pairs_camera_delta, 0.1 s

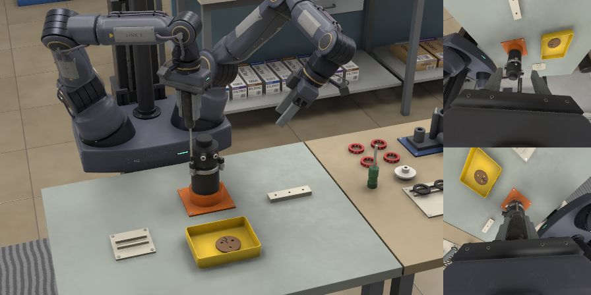R -80 -86 1795, 2 85 52, -87 -24 43, 29. L 151 -82 1816, -55 70 46, -5 52 -85, 61. Base. Camera 1146, -2 -85 -52

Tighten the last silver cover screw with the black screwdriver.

R: position x=+1 y=+0 z=+1 rotation rx=-0.7 ry=-21.6 rz=-13.6 grip=-10 | L: position x=+0 y=+0 z=+0 | base forward=+0 left=+0 turn_left=+0.0
